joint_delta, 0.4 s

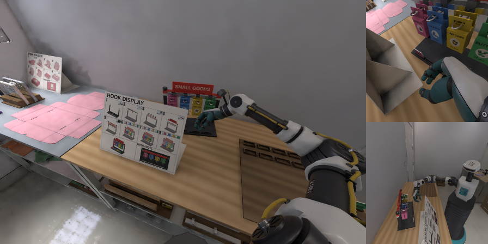R joints 13 82 105 108 -60 39, 479 -381 135, -10 73 -67, 95 -13 -28, 15, tips 15 31 125, 24 62 126, 6 61 125, -10 40 66, -22 39 59. Torso joints 250. Base. Head -31 33. Camera 128 -51 539, 65 -43 -62, -51 -86 6

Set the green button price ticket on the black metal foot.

R500500501499500502500t500500499r500500500l500500499 B490507373
